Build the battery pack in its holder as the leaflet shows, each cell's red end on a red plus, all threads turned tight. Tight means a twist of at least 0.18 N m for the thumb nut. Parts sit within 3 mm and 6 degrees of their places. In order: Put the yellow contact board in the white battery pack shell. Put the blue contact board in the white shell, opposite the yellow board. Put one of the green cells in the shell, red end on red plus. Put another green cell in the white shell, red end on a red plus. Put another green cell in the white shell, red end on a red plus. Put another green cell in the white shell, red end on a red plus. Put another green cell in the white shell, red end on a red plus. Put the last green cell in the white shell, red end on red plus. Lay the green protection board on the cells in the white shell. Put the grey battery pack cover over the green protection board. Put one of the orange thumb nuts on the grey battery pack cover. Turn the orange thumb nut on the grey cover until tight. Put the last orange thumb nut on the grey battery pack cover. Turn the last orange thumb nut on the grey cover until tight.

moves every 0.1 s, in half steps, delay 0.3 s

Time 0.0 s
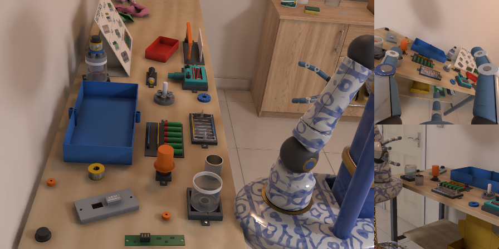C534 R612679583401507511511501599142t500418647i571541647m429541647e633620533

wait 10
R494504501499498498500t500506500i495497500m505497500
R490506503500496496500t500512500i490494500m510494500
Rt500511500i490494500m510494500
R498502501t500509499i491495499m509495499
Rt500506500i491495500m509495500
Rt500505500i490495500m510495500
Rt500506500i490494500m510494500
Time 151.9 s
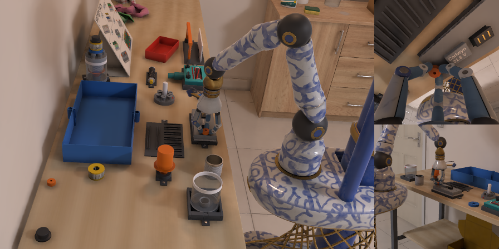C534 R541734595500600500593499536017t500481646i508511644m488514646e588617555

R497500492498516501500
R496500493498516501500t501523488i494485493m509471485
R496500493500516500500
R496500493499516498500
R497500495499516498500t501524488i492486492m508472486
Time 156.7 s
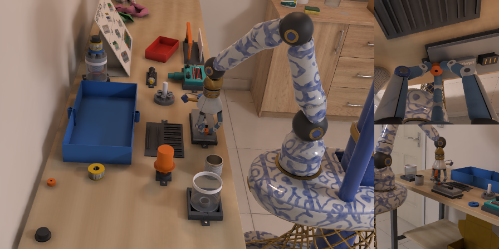C534 R541734594500600500566500575019t500481646i517506645m488511645e589617557

hold
Ri473495485m516478485
hold
hold
R501500502500506500500i472495484m516477485
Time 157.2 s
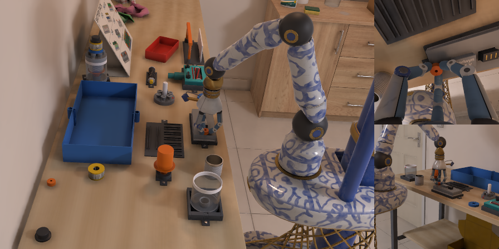C534 R541734594500600500571500571019t500481646i517505645m489511645e589617557

R501500502500512500500
R501500502500514500500
R501500502500516500500t501519490i472496485m515476485
R502500499500516500500
R502500499500514500500t501519490i473498486m515474484
R502500499500512500500
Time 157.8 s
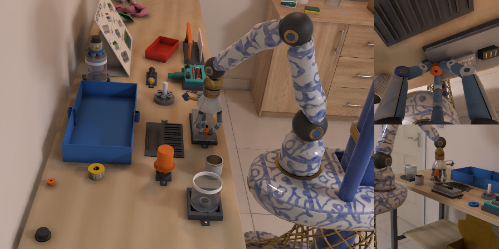C534 R541734594500600500575500566019t500481646i516505645m488511645e589617557

R500500500500508500500
R500500500500506500500t501519490i473499486m514472484
R502500499500506500500
R501500497500506500500
R499500498500508500500t501520490i479494487m514472483
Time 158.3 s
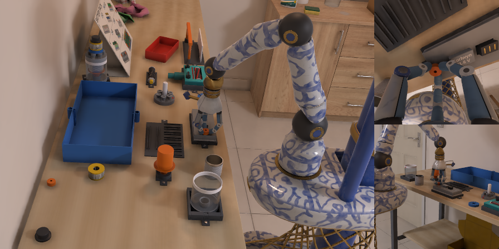C534 R541734594500600500581500558018t500481646i515505644m488511645e588617557

R500500500500500500500
R500500500500496500500t501520490i480493488
hold
hold
Rt501520490i481493489
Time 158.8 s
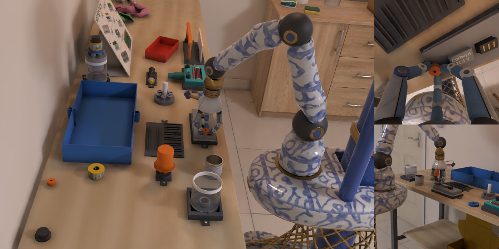C534 R541734594500600500583500556018t500479646i511509644m487510645e588617557

Rt501513494i487495493m511482490
R499498498t500503499i497499499m502495499
Rt500499500i500501500m499500500
R499496498t500499500i501501500m498500500
R500494500t500498500i501501500m498500500
R500492500t500498499i501501499m498500499
R500486500t500497499i502502499m497500499
R499472498500498500500t500499500
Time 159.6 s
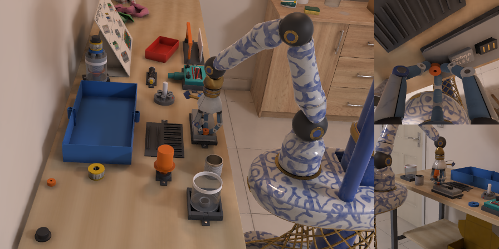C534 R541733594500600500582500557023t500477646i514510645m486512646e589617557

R491458494499492503500i504502501m496501501
R468450480499482506500t500500501i505501502m496501501
R440448465500468507500i505501502m496501501
R414458450500456512500t500499500i504501501m497501501
R401470440502446515500i503501501
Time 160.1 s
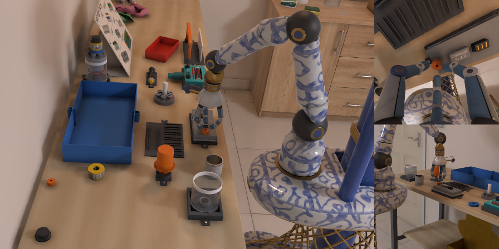C534 R539726593499600499580502560029t500475646i516512645m482512645e593615557

R394482437503440517500
R393488435505436518500m499500500
R391492436506432520500i501500500
R391494436509430522500
R391496436512428523500
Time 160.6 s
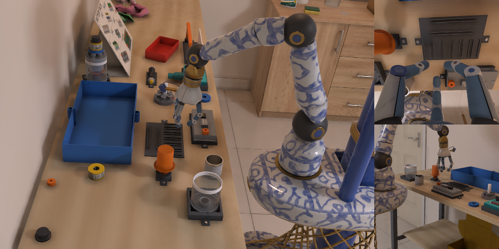C534 R515717579488599499544507589035t500474646i522513646m478513647e590616554

R393498435513428525500
R392500438517426527500
R392502438520426528500
R392502438524428527500
R392504438527430528500
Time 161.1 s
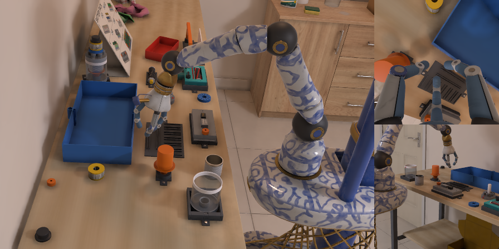C534 R485716563472596496480498598036t500474646i522513646m478513646e577622551

R391508436527430528500
R392512438529434527500
R391516439531438527500
R392520438531442527500
R393528440530444526500
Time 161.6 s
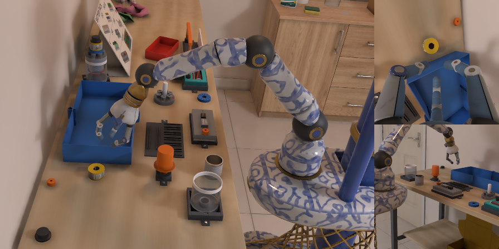C534 R456717546455589493428468562036t500474646i522513646m478513646e563633549

R398538444529450524500
R411548452527460521500
R432552463522468517500
R455550477516478514500
R474544488509486511500
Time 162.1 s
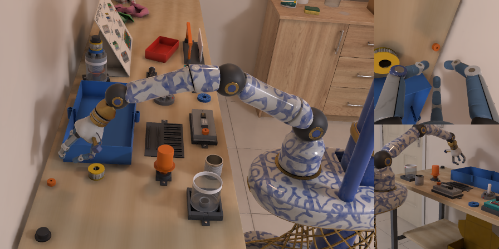C534 R428723530442581491419443509036t500474646i522513646m478513646e545655545

R487532494507490507500
R494520499
R498510501501498502500
hold
R500502500
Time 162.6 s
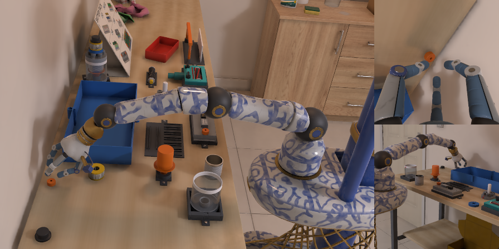C534 R418734525437577490424436489036t500474646i522513646m478513646e538674543

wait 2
Rt500503500i504502500m496502500
Rt500509501i505503500m494503500
Rt500517494m495503500
Rt500522488
Rt500522487
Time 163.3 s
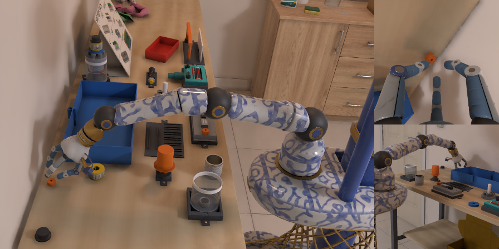C534 R418735525437577490424436488036t500475646i523513646m477513646e538675543

Rt500519485i501500500
Rt500516487
Rt500514487
Rt500512489
Rt500511485
